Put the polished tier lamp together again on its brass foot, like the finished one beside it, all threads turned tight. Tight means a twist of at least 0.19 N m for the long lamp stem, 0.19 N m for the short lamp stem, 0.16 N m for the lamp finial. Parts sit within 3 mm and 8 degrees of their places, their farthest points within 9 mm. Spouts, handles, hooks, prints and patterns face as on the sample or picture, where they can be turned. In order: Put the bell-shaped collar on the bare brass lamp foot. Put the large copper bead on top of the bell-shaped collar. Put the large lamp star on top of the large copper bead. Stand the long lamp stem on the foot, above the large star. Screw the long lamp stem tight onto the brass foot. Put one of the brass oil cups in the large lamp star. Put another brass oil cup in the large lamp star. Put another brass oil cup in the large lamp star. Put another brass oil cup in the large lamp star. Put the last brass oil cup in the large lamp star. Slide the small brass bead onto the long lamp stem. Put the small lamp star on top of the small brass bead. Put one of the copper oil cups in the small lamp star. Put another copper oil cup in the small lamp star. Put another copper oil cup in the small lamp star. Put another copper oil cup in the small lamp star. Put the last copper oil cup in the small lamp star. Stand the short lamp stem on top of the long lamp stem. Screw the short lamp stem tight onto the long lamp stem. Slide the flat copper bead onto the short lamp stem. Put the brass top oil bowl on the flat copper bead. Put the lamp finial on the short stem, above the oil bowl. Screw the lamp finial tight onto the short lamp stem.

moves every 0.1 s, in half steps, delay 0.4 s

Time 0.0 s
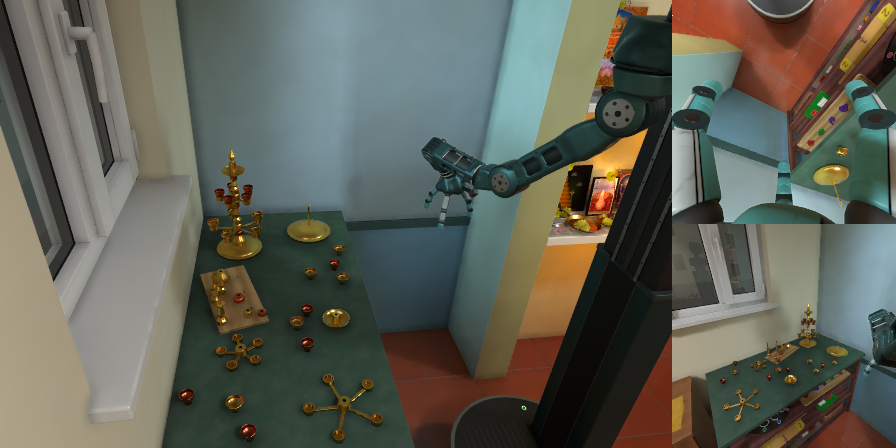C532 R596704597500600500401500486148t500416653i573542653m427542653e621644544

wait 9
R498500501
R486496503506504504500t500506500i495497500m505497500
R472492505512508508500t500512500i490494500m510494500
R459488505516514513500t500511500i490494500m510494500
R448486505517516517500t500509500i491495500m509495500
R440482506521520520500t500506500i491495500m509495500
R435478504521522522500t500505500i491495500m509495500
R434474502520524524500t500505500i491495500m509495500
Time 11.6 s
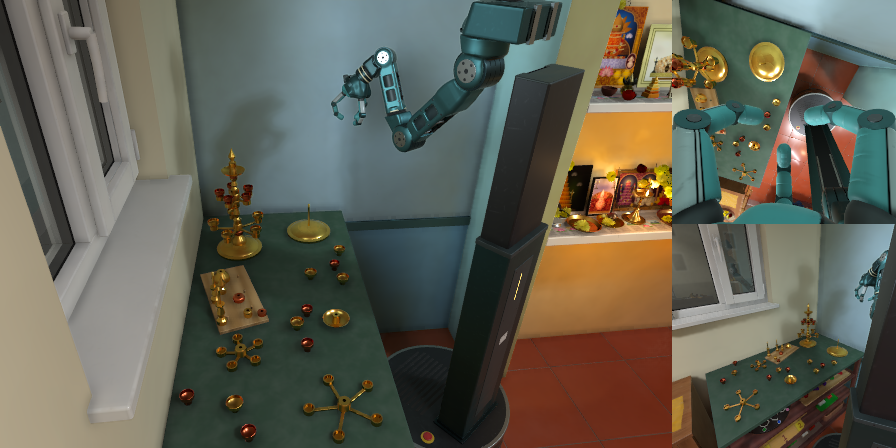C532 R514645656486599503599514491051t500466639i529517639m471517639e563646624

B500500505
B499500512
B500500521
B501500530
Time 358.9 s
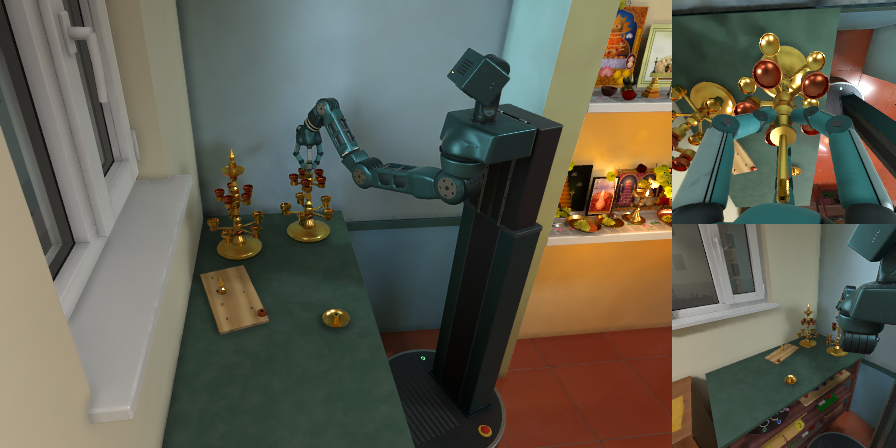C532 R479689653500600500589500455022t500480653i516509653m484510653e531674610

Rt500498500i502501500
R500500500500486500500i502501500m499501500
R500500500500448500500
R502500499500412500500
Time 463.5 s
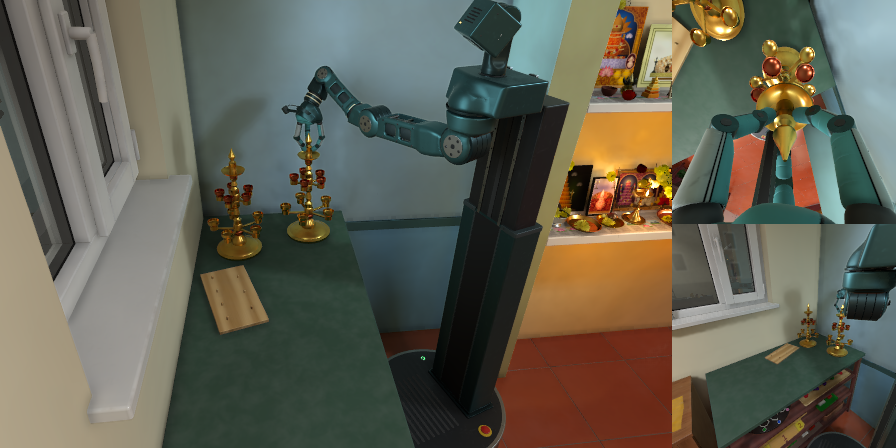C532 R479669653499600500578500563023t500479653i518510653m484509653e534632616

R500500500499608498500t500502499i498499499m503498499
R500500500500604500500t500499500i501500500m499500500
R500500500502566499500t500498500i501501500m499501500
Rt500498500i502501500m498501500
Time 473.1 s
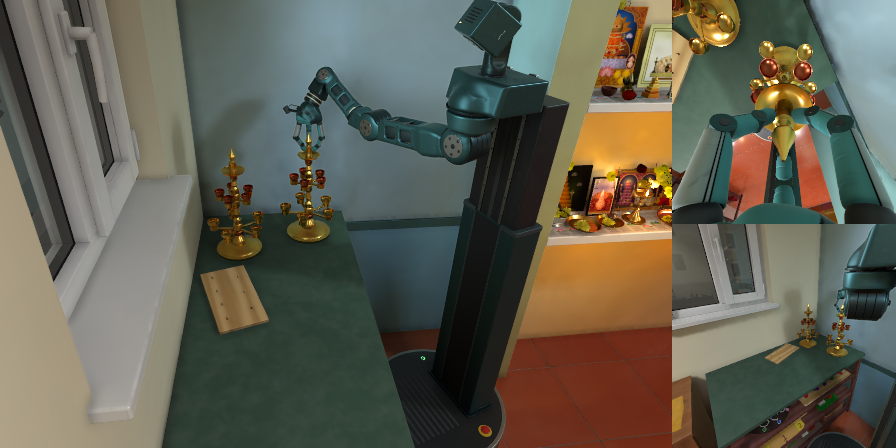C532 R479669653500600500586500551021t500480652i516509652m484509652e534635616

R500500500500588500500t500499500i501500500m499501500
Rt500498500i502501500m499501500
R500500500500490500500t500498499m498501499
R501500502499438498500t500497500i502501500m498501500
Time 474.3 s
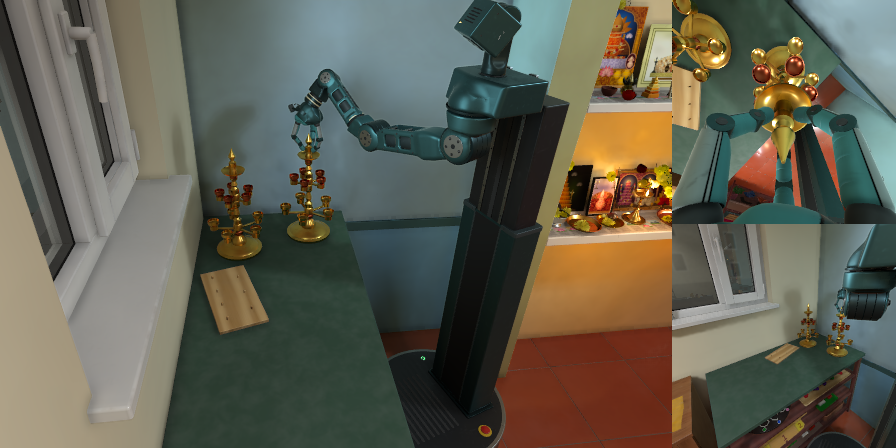C532 R479670653500600501593499537026t500478652i518510653m481511652e534643614

R500500500502568499500t500505497i491495496m507496496
R500500500502590499500t500506497i491495496
R499500498500600500500
R499498498500606500500t500503499i496498498m503498498
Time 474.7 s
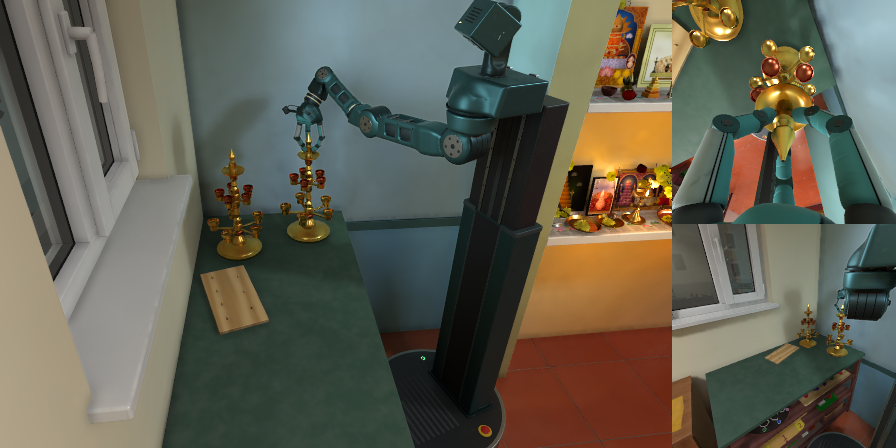C532 R479669653500600500580500560022t500480653i517510653m484509653e534632616

R500498500500608500500t500499500i501500500m500500501
R500498500500584500500t500499500m499501500
R500500500t500498500i502501500m499501500
Rt500498500i502501500m498501499
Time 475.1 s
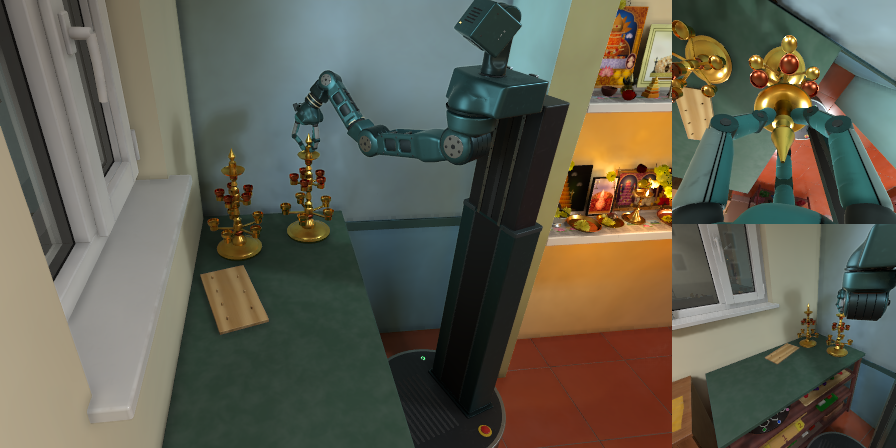C532 R479670653500600500600500499020t500480652i516509653m485509652e534647613

Rt500497500i503502500
Rt500497500i504503500m495503500
Rm496502500
hold
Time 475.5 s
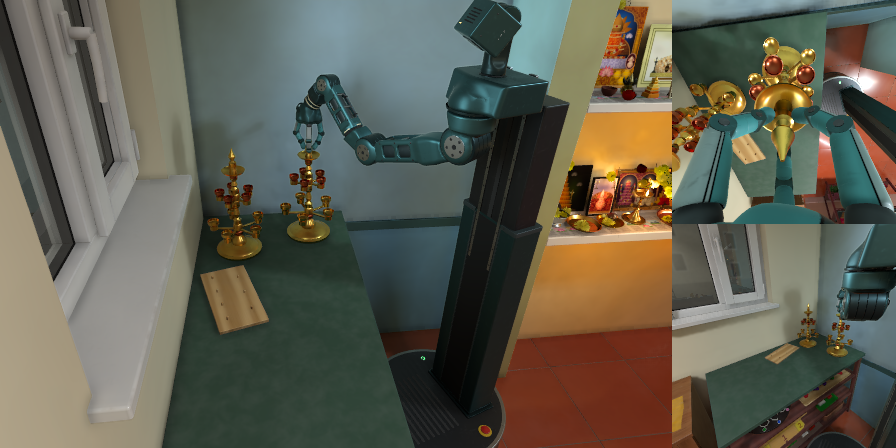C532 R479669653500600500588500453025t500478653i517510653m483510653e532652608

R499500498500476500500
R500500500500434500500
R501500502500404500500
R501498502500392500500
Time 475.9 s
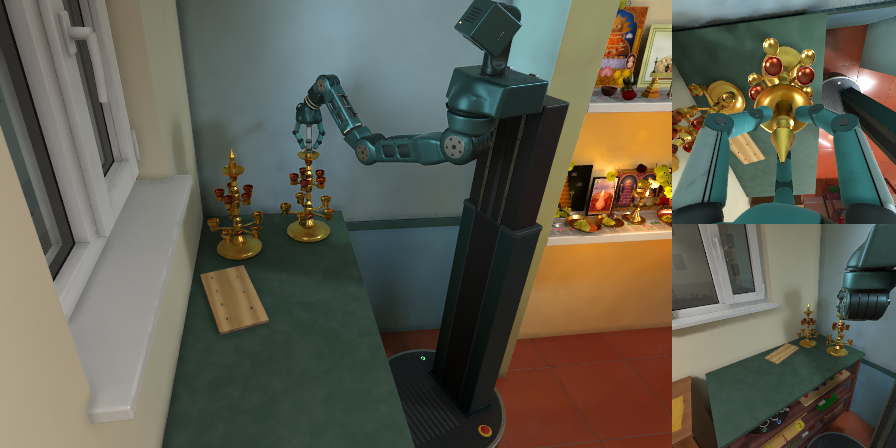C532 R479670653500600500589500454033t500475653i521512653m479512652e532652608

R500498500498396501500t500505500i495497500m504498500
R500498500499404503500
R500500500499416503500t500505500i495497500m504498500
R500500500501452502500t500505500i495497500m504497500
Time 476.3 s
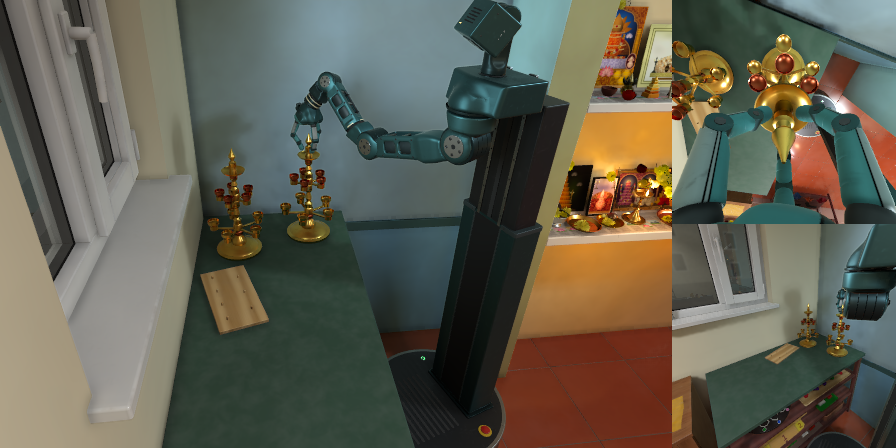C532 R479670653501600500600499502034t500475653i522513653m478513652e533648611

R502500499500494500500t500501500i499499499m504498500
R502500499500540500500t500502499i497498498m502499499
R502500499500572500500t500505497i493496496m505497497
R502500499500592500500t500508496i491494495m506496496
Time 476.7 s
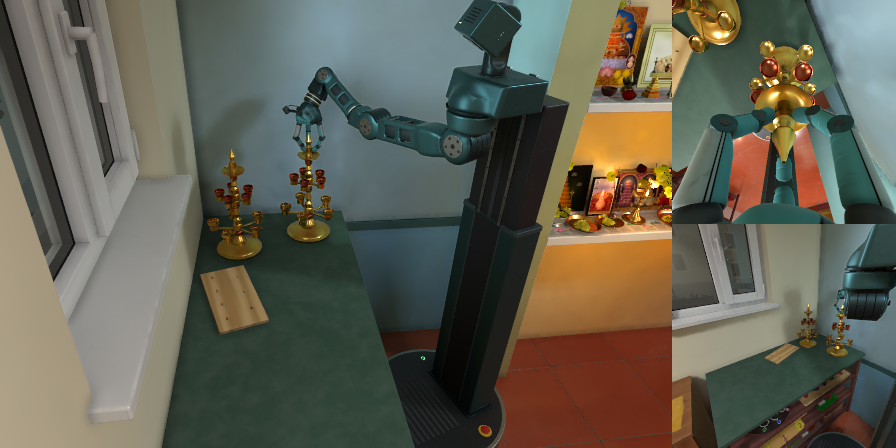C532 R479669653500600500578500562025t500480653i518510653m482511652e534634616

R502500499500602500500t500507497i492495496m505497497
R501500497500606500500t500503499i497498499m502499499
R501498497500608500500t500499501i501501501m500500501
R499498498500580500500t500498500i502501500m499501500
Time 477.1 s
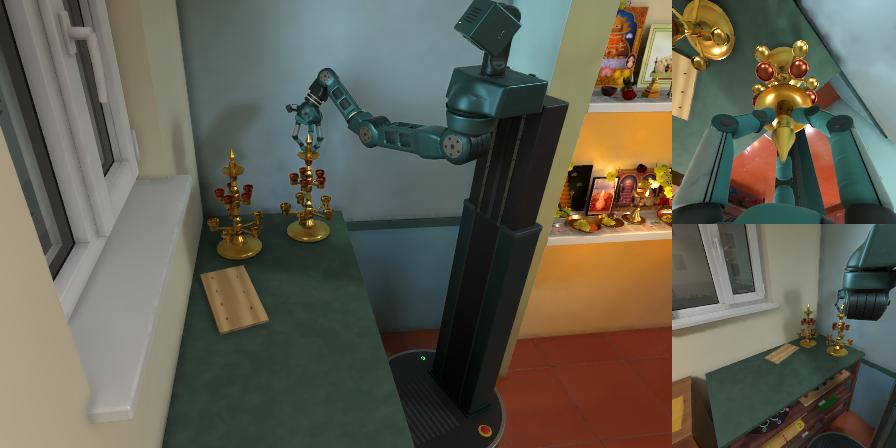C532 R479670653500600500594500533022t500480652i517510652m484509652e534640615

Rt500498500i502501500m498501500
R500500500499478498500t500497500i502501500m498501500
R500502500499428498500t500496500i503502500m497502500
R503500501500400500500i503502500m497502500
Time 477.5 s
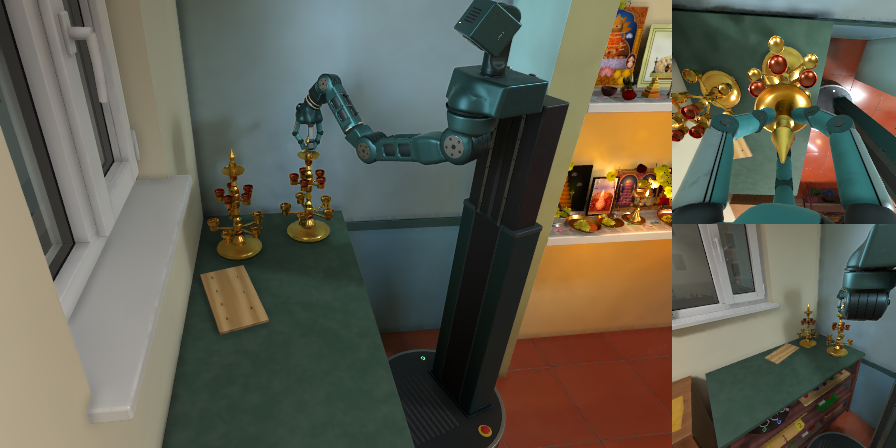C532 R479670653499600500592501460023t500480653i517510653m483510652e533651609

R503500501501392502500t500501500i500500499m500500501
R500498500501396502500t500506500i495497500m504498501
R500498500498402501500i496497500m504498500
R499498498498420501500t500506499i496498500m505497499
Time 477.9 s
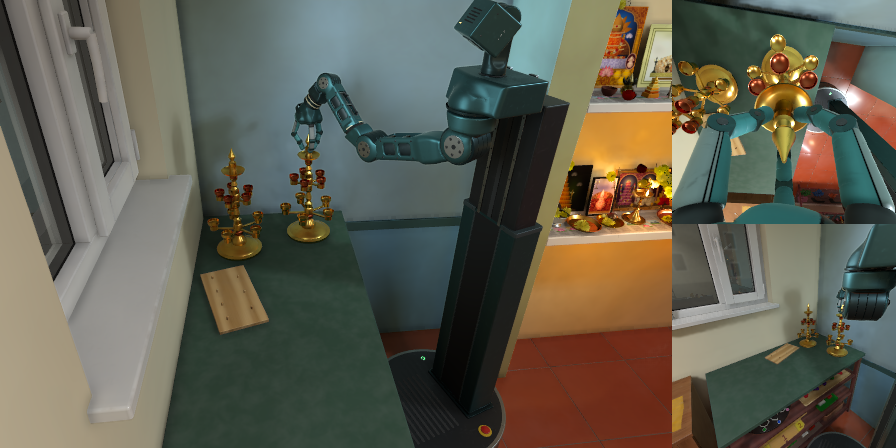C532 R479670653501600500599499484029t500476653i520511653m481511652e533650610

R499498498498458501500t500503499i498499499
R502500499500500500500t500505497i494497497m506496497
R503500501502542499500t500506497i492495496m508495496
R500500500502572499500t500507497i491495496
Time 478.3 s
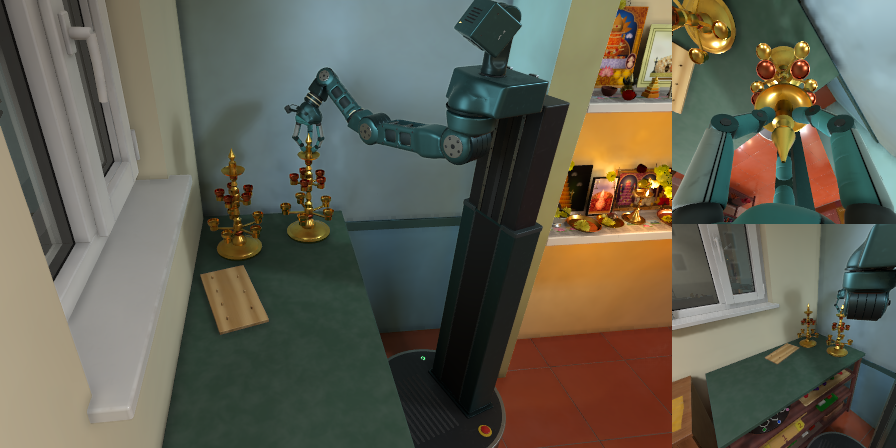C532 R479670653500600500584500554024t500479653i518510653m483510653e534638615

R500500500500592500500t500508497
R502500499501602502500t500506498i493496497m507496497
R502500499501608502500t500503499i497498499m503498499
R502500499500608500500t500499500i501500500m499500500
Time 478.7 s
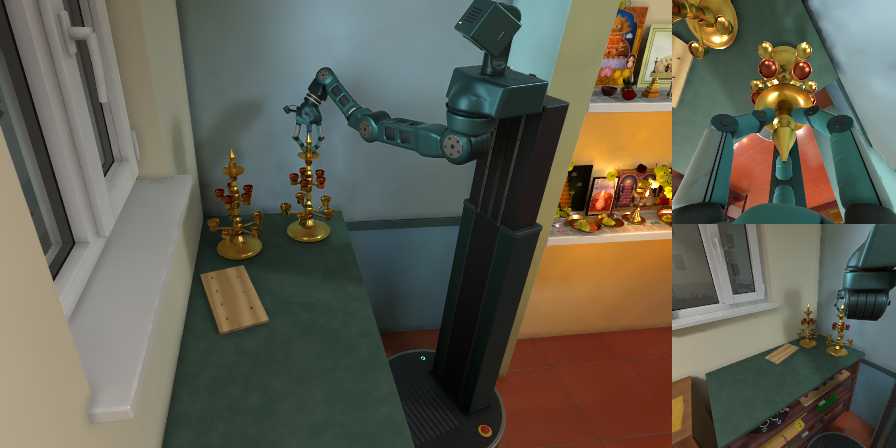C532 R479670653500600500588499547021t500480652i517510652m485509652e534636616

R500500500500576500500t500499500i501501500
R499500498500530500500t500498500i502501500m499501500
R500500500499472498500t500498500i502501500m498501500
R500500500501424497500t500496500i504502500m497502500
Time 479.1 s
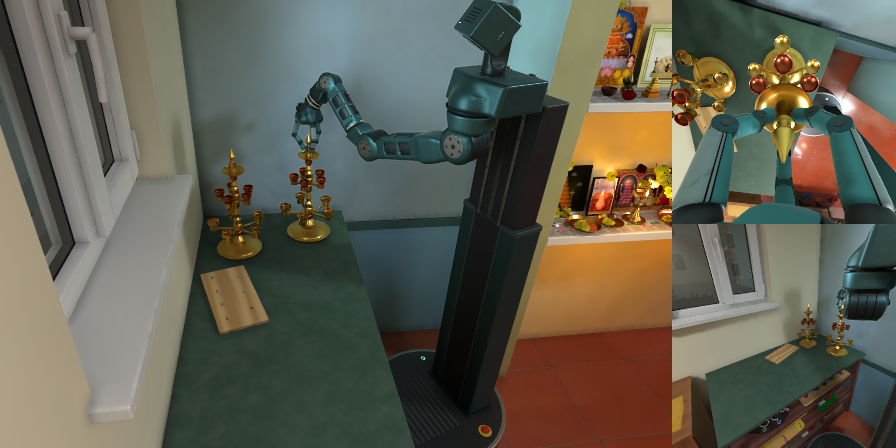C532 R479670653500600500597500475022t500480653i516509652m484509652e533650611

R501500502500398500500m496502500
R501500502499392503500t500502500i499500500m501499500
R500498500499396503500t500506500i496498500m504497500
R500498500501404502500
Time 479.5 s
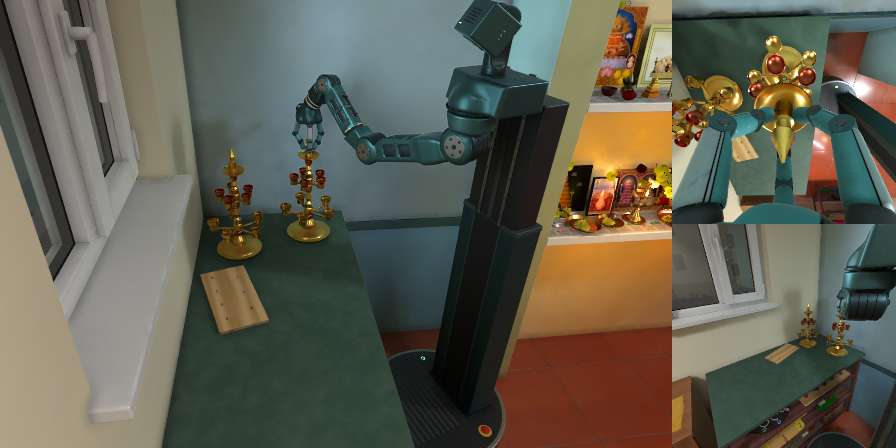C532 R479670653500600500595500468026t500478653i518511652m482510652e532652609

R499498498500424500500t500506500i496498500m504498500
R499498498500460500500t500503499i498499499m502499499
R502500499500504500500t500506497i494497497m506496496
R503500501500550500500t500508496i490494495m510494494
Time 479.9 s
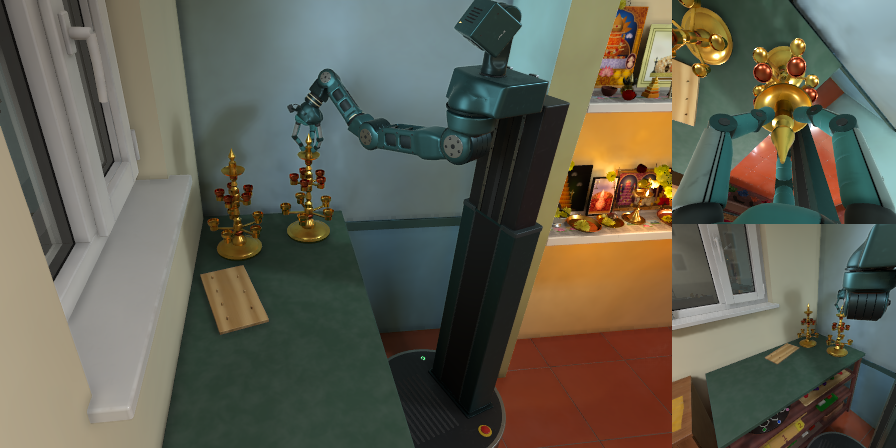C532 R479670653500600500591500542025t500479653i518511652m483510653e534642615

R503500501500580500500t500506497i492496496m509495496
R502498499500596500500t500506497
R502498499500604500500i494497497m507496497
R499498498500608500500t500503499i498499499m502499499
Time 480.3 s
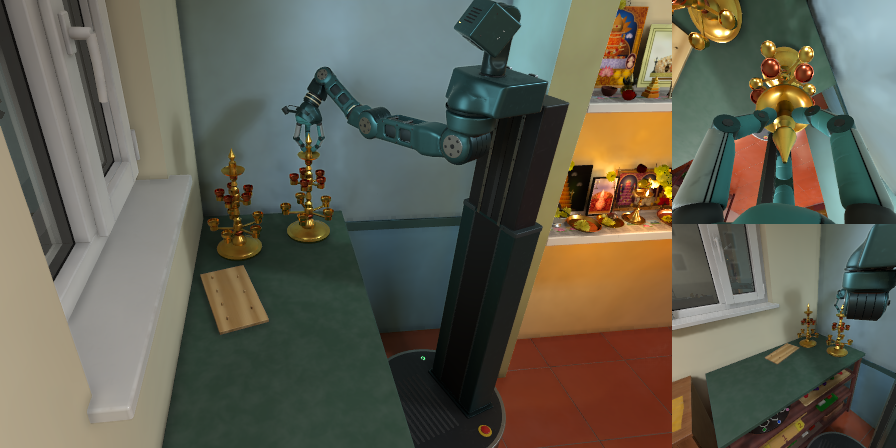C532 R479670653500600500582500557021t500481653i517510652m484509652e534633616

R498500501500604500500t500501500i501501501m499501500
R499500503502568499500t500500499i501501500m498501500
Rt500499500i501501500m498501500
R502500499500502500500t500498500i502501500m498501500
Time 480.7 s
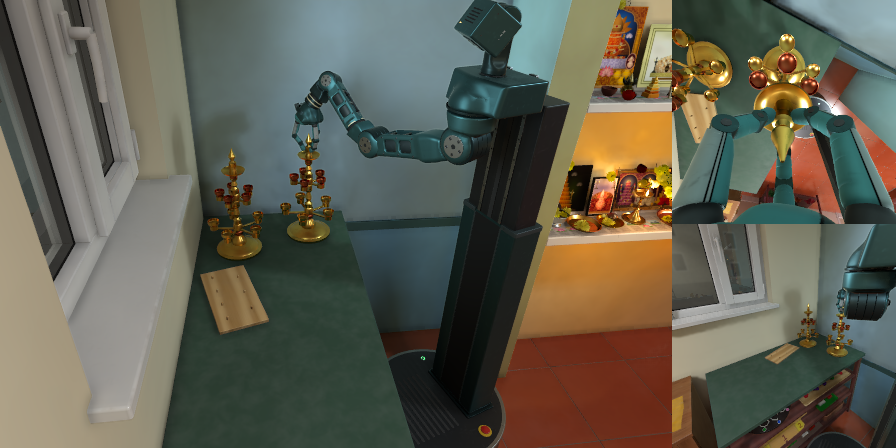C532 R479670653500600500600500491020t500480653i516509652m485508652e534647612

Rt500495500i504502500m496502500
Rm496502500
hold
R499500498500494500500
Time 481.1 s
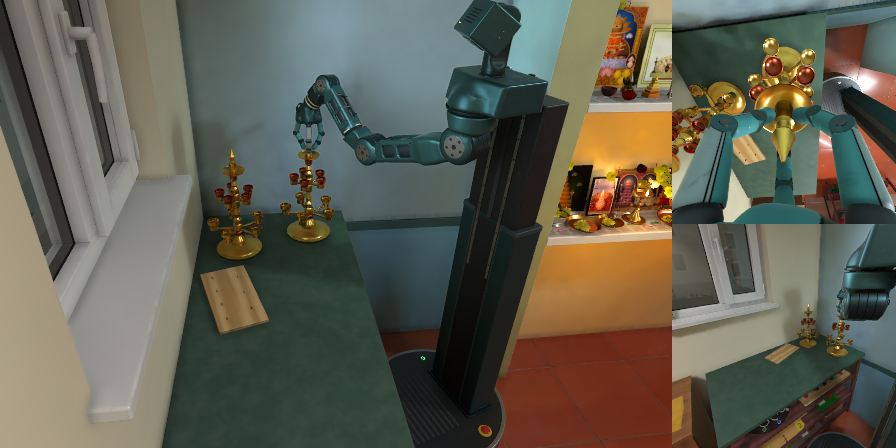C532 R479670653500600500588500453025t500479653i518510652m483510652e532652608

R500500500500460500500
R502500499500420500500
R503498501500396500500
R501500502500394500500t500503500i499499500m502499500
